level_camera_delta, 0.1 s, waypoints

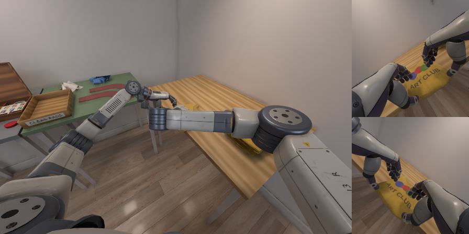R 19 394 444, 11 93 35, 59 -35 73, 50, tips 15 14 124, 21 79 125, 4 79 125, -13 79 121, -28 81 109. L -35 393 530, 40 92 -2, -86 36 -36, 49, tips 15 -15 124, 21 -79 125, 4 -80 126, -13 -80 122, -28 -82 109. Base. Head 17 40. Camera 455, 0 64 76, 100 0 0

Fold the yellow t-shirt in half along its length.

R495506498506500490501t500500500i500500500m500500500r500500500l500500500 L496505497506500490501t500500500i500500500m500500500r500500499l500500500 B500500500 E499500
